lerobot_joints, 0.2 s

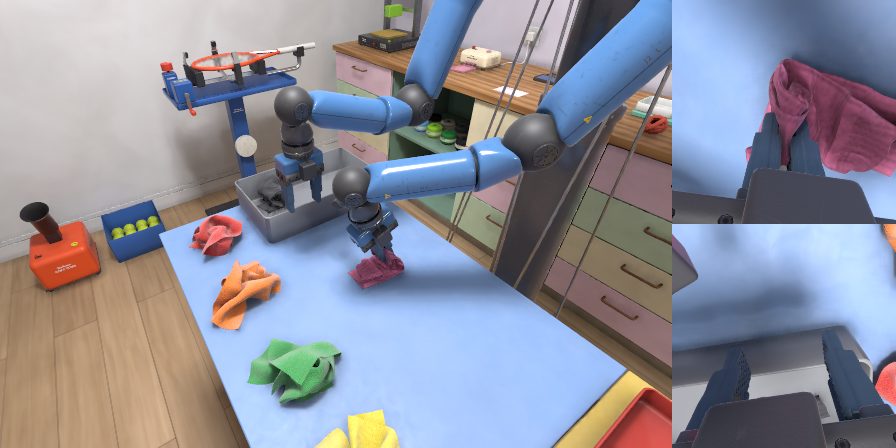R joints 2 17 92 0 -109 -92, 532 -233 128, 0 0 -100, 100 0 0, 60. L joints -33 28 55 11 -103 121, 427 -61 38, -38 2 -92, 92 -4 -38, 10. Torso joints 757. Base. Camera 850 402 607, -42 -66 -62, -83 56 -3
{"right_j1.pos": 2.1, "right_j2.pos": 16.7, "right_j3.pos": 92.1, "right_j4.pos": -0.3, "right_j5.pos": -108.9, "right_j6.pos": -92.1, "right_grip.pos": 64, "left_j1.pos": -33.1, "left_j2.pos": 28.4, "left_j3.pos": 54.7, "left_j4.pos": 11.3, "left_j5.pos": -102.6, "left_j6.pos": 121.4, "left_grip.pos": 11, "t1.pos": 756.9, "forward.pos": 0.0, "left.pos": 0.0, "turn_left.pos": 0.0}

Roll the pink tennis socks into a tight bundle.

{"right_j1.pos": 2.1, "right_j2.pos": 16.7, "right_j3.pos": 92.1, "right_j4.pos": -0.3, "right_j5.pos": -108.9, "right_j6.pos": -92.1, "right_grip.pos": 64, "left_j1.pos": -32.0, "left_j2.pos": 32.7, "left_j3.pos": 45.4, "left_j4.pos": 12.2, "left_j5.pos": -100.0, "left_j6.pos": 119.9, "left_grip.pos": 6, "t1.pos": 756.9, "forward.pos": -0.1, "left.pos": 0.0, "turn_left.pos": 0.0}
